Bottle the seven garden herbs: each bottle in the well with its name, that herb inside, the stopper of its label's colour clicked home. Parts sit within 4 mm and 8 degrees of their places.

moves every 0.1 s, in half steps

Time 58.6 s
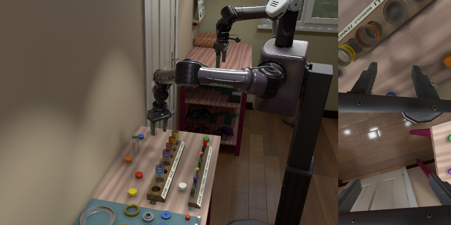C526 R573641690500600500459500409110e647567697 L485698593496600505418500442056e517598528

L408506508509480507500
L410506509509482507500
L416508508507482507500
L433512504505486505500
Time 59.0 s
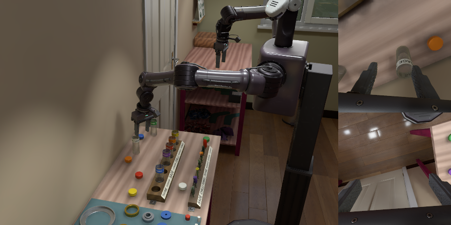C526 R573641690500600500459500409110e648567697 L467699595491599510426500432056e517603535

L455516503505490505500
L480510501503494505500
hold
L503498496
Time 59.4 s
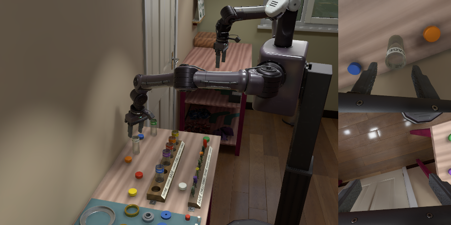C526 R573641690500600500459500409110e648567697 L458702596487598512431500428056e517606538

hold
L503502496
L503520496
L503540496
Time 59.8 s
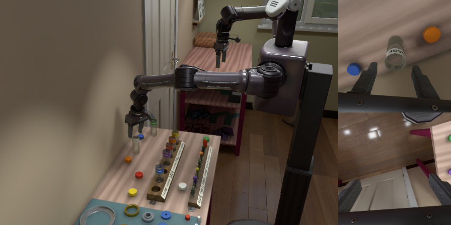C526 R574641690500600500459500409110e648567697 L458704596487598512431500428056e517607538

L503542496500498498500e504524525
L503530496
L502514498
hold
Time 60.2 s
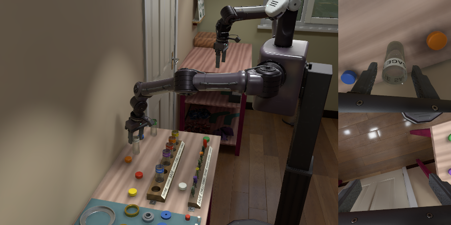C526 R573641690500600500459500409110e648567697 L458711596488599512432500427056e517611541

hold
hold
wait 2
L505498497
hold
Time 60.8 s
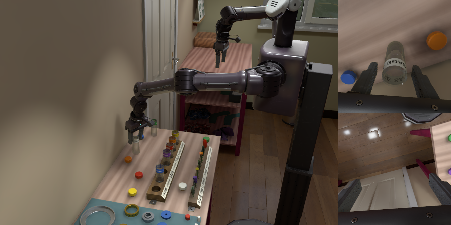C526 R573641690500600500459500409110e647567697 L458711596488599512432500427056e517611541

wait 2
L503498496500500500460
L503500496500500500460
L503500496500500502460
hold
